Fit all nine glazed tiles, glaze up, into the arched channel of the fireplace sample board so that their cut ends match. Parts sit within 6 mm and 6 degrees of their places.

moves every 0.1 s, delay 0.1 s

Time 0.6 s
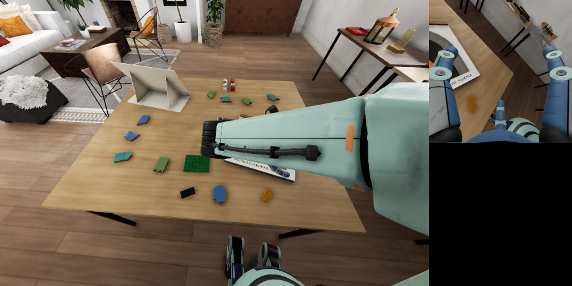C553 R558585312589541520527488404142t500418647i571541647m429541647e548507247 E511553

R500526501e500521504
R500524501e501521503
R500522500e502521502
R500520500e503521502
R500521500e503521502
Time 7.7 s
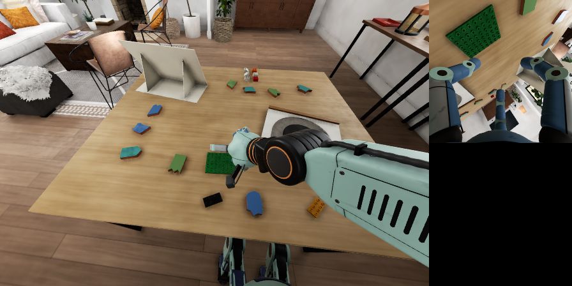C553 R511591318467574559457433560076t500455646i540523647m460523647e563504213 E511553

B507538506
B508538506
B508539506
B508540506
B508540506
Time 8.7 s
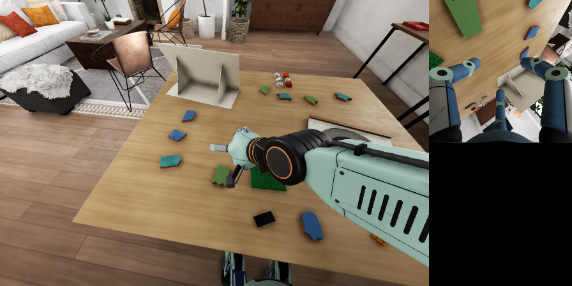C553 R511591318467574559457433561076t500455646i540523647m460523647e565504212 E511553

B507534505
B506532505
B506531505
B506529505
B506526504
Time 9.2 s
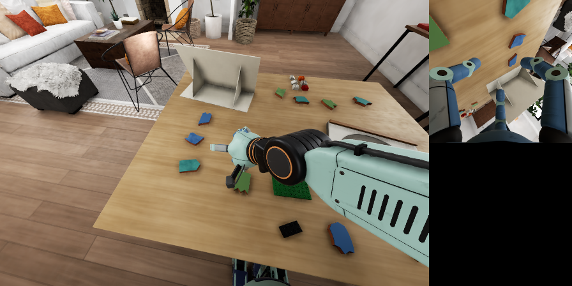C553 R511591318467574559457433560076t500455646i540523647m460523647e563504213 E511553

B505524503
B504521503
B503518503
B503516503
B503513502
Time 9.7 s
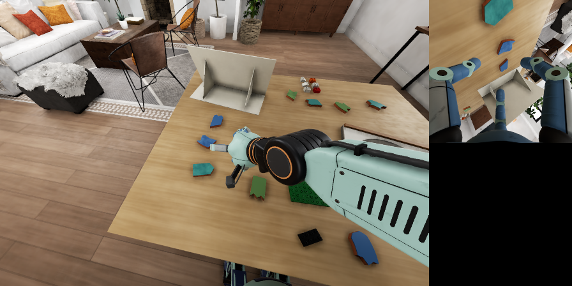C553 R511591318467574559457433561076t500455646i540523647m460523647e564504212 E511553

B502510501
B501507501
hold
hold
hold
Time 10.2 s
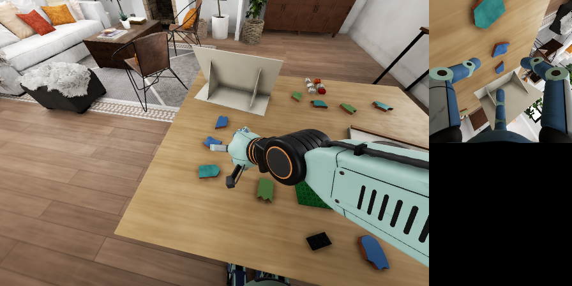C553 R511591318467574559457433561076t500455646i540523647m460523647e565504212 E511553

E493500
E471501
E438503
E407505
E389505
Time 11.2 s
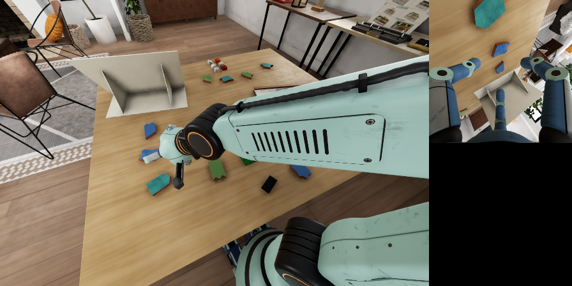C555 R459591309439574528429433523076t500455646i540523647m460523647e565504255 E474554

hold
hold
hold
hold
R498504497496503500500
R495508494491507501500
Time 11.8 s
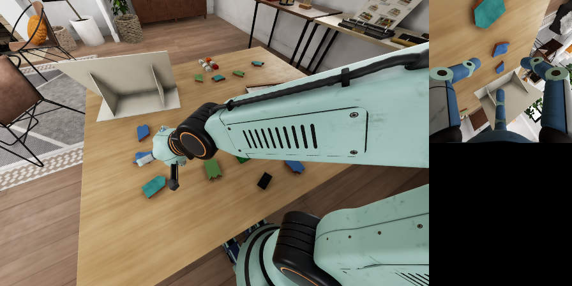C555 R457591308439575527430433525076t500455646i540523647m460523647e564504256 E474554

R493510493485512500500
R492510492480515498500
R491510492478518495500
R492511492477519492500
R492510492479519490500
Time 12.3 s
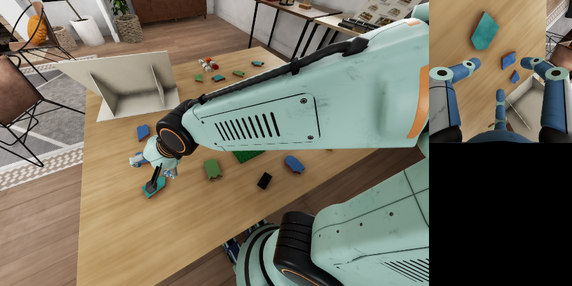C555 R454597303451586514439454565076t500455646i540523647m460523647e555503262 E474554

R492510493481520488500
R491511493483520485500
R491511493486519483500
R491512492490520482500
R492514492493521482500
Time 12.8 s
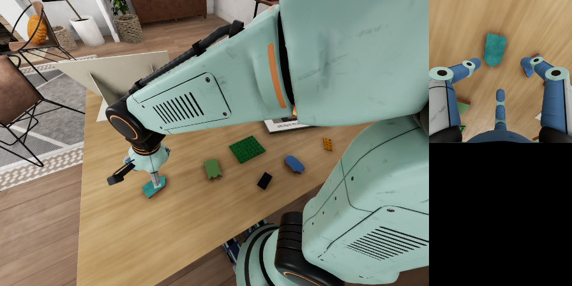C555 R450604298481598501463492592076t500455646i540523647m460523647e537506271 E474554

R492516492496521485500
R493517493498521488500
R495516495499518493500
R498513498500513497500
R500507499500507499500
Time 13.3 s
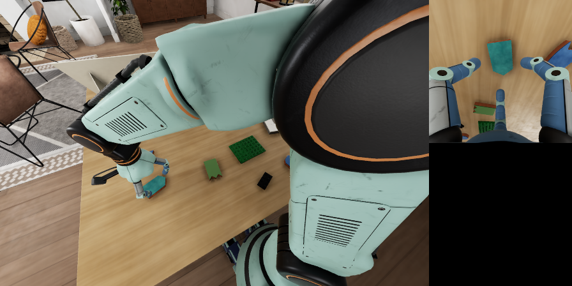C555 R448613295500600500497500600076t500455646i540523647m460523647e523510275 E474554

hold
hold
hold
R500510501
R500519502
R500522502
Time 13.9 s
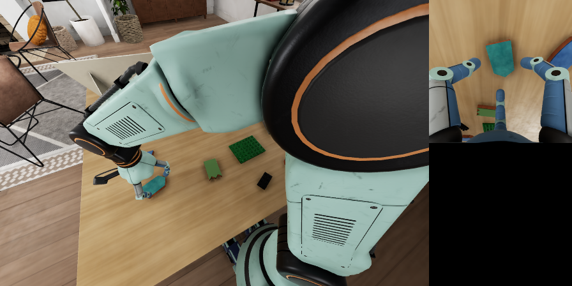C555 R448616295500600500497500600076t500455646i540523647m460523647e521511276 E474554

R501522501
R501516500
R500510500
hold
R500501500
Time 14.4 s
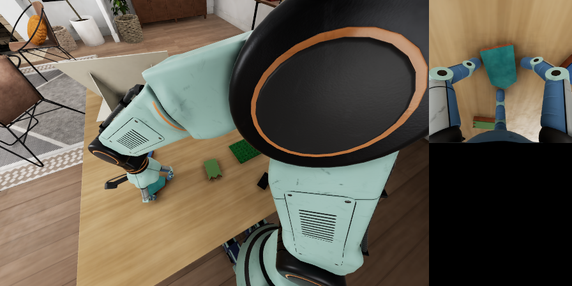C555 R448624296500600500497500600076t500455646i540523647m460523647e518513277 E474554

Rt500505500i495498500m504498500
hold
Rt500505500i495498500m504498500
Rt500505500i495497500m504498500
Rt500505500i495497500m504497500
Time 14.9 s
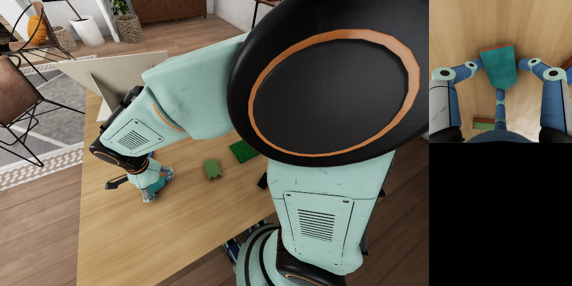C555 R448624296500600500497500600065t500460646i535520647m464521647e518513277 E474554

Rt500505500i495497500m504497500
Rt500501500i495497500m504497500
Rt500503499i496497498m504498499
Rt500508498i489493496m510495497
Rt500514496i484490494m517491494
Rt500514496i483490494
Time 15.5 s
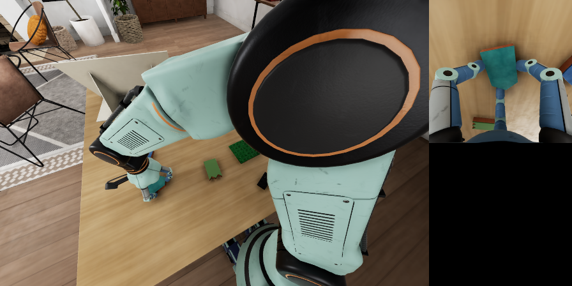C555 R448624296500600500497500600057t500464646i531518646m468518646e518513277 E474554

Rm516492495
Ri482490494
hold
Rm515493496
R500498500
R501488501501500500500
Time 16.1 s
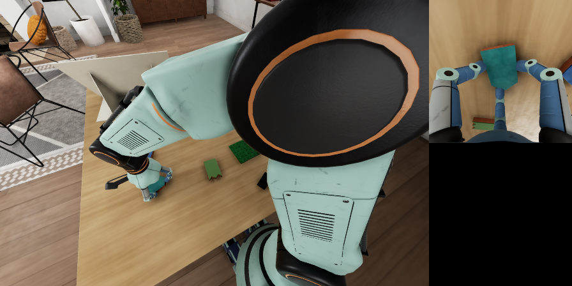C555 R448624296500600500497500600055t500465646i531518646m469517646e518513277 E474554

R504475503501499501500
R512464509503497507500i483489494m516494495
R520460516505495513500
R525466521507497519500
R525475525510500523500
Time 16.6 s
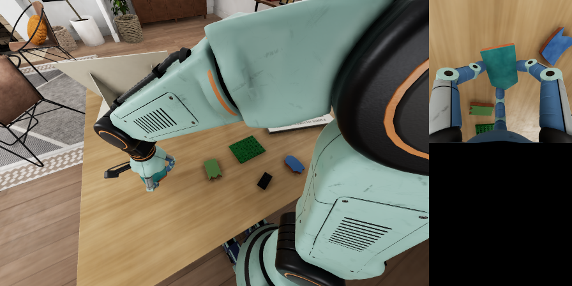C555 R456606304477597509494490599055t500465646i532518646m469517646e539506271 E474554

R524482528513502524500
R524487528515503521500
R528490531518502517500
R531491534519501511500
R535492538519499501500
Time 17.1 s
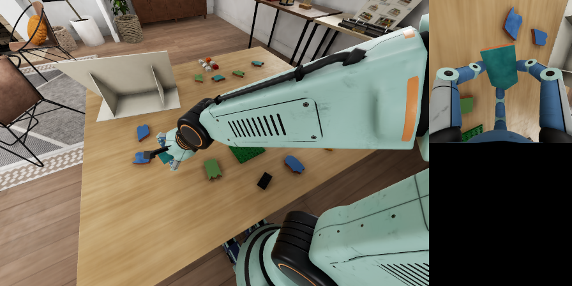C555 R468599320449579534504462593055t500465646i532518646m469517646e559503255 E474554

R537494539518496492500
R540495538516495488500
R542496536515494485500i482490494m516495496
R544497533514494483500
R545498531513494482500
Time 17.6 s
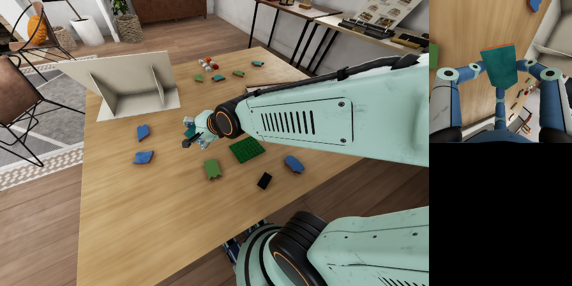C555 R490596340461575553484438577055t500465646i532518646m469517646e557503246 E474554

R548499529512493481500
R548499525510493480500
R549499523507494479500
R551500521504494478500
R550500519496493478500
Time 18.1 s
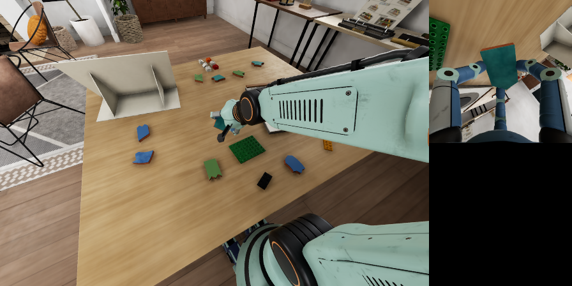C555 R516596353481576562451438562055t500465646i532518646m469518646e550503243 E474554

R546501516488493479500
R544501516483494480500
R544502516481494482500
R547503520484493484500
R549505524490491486500
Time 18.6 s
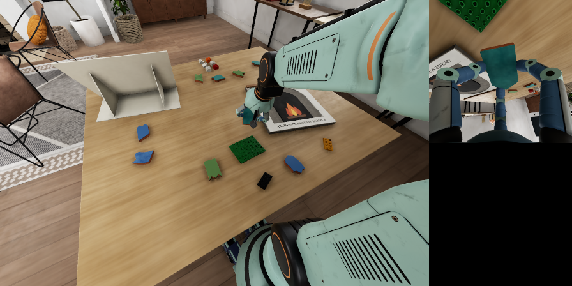C555 R544597363504593537426478563055t500465646i532518647m470518646e542503258 E474554

R550508527494490488500
R549511530494490489500
R545514531488492495500
R542517530482496501500
R537523527479498505500
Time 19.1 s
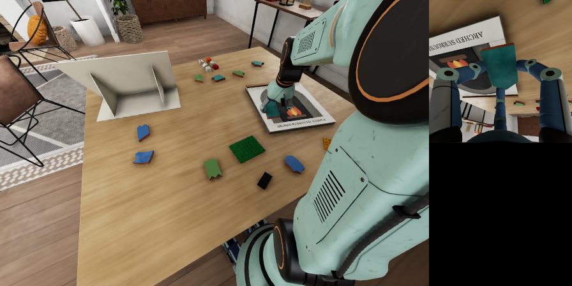C555 R567603377508598520416496554055t500465646i532518647m470518646e545510285 E474554

R529527522481498507500
R518528514488497506500
R510525506494496503500
R503515502498497501500
hold
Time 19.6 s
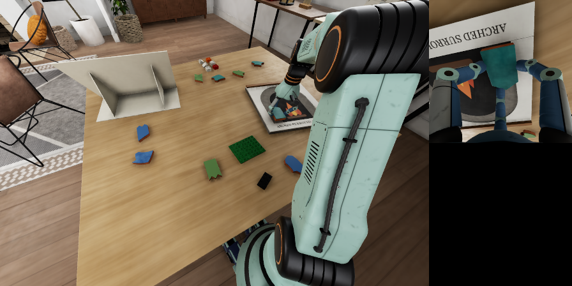C555 R575616383499600500413500550055t500465646i532518647m470518646e553521306 E474554

R500500500
hold
hold
R501501502
R501503503
R500504502
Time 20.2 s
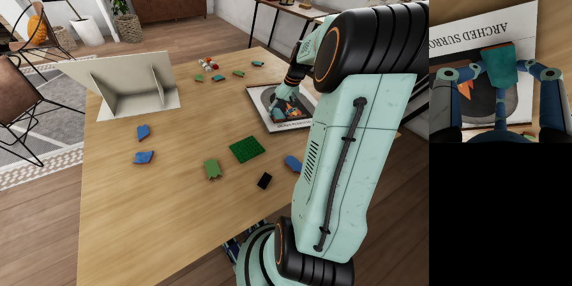C555 R576617384500600500413500550055t500465646i532518647m470518646e553521306 E474554

R500504501
R500505500
R500507500
R500505500t501511497i481491494m515495496
R500503500
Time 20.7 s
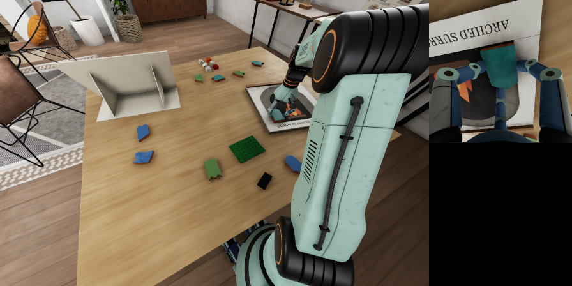C555 R576620384500600500413500550055t500465646i532518647m469518646e553522307 E474554

hold
R500500499
hold
hold
hold
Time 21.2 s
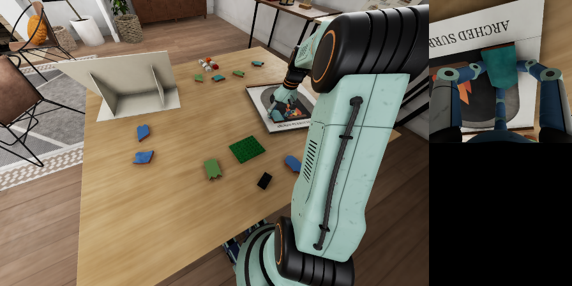C555 R576620384499600500413500550058t500464646i533519647m468518647e553522307 E474554

Rt500505499i491495498m508497498
Rt500499500i499500500m501500500
Rt500498500i502501500m498501500
Rt500496500i503502500m497502500
Rt500496500i503502500m497502500
hold
Ri502501500m498501500
hold
R499494499
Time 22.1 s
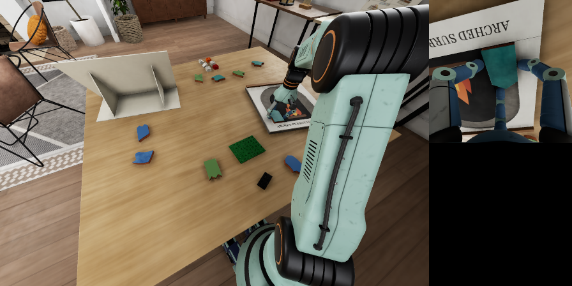C555 R576620384500600500413500550066t500460646i536521647m465520646e553522307 E474554

R496482498
R488471495504500499500t500497500i502501500m498501500
R476466490511499497500
R466468485518497494500t500497500m498501500
R464477483522495493500i501500500
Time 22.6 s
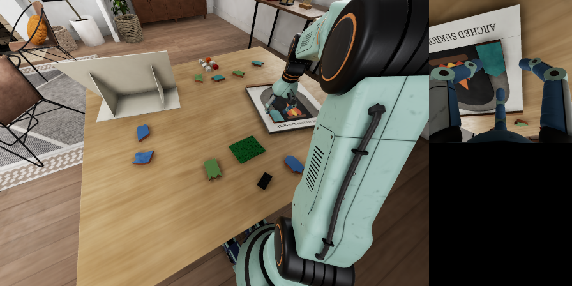C555 R566606380504599515412496548070t500457646i537522647m463521646e546512291 E474554

R462484482524492494500
R460488482524491496500
R454490480522490498500
R450492478517491502500
R446493478513491507500
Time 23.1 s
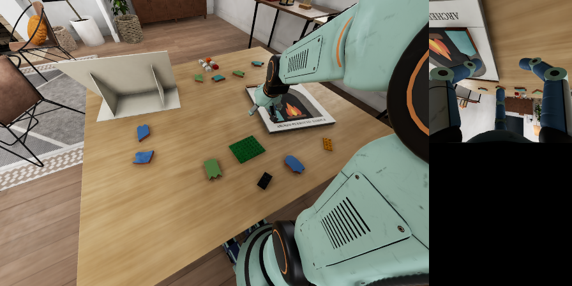C555 R540598369502582557405483528071t500457646i538522647m462522646e542504261 E474554

R444494478510492510500
R443496477507494512500
R441497477503494513500
R440498477500494513500
R440499477497494513500
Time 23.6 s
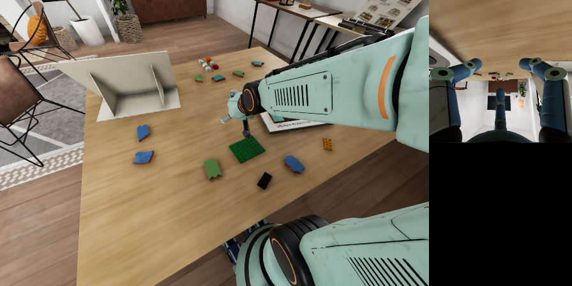C555 R512596358480575563408463516071t500457646i538522647m462522646e549503249 E474554

R439500477495493512500
R439500478494493512500
R438501477492494511500
R439502477492494510500
R439503477492494509500
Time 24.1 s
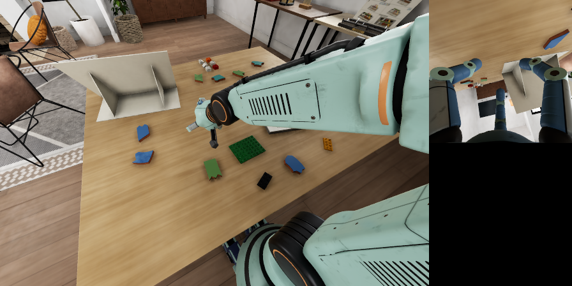C555 R480596345459575551416446511071t500457646i538522647m462522646e552503256 E474554

R439504477491495509500
R441505478488495504500
R445505481484495497500
R451506484482495491500
R458506487481495486500
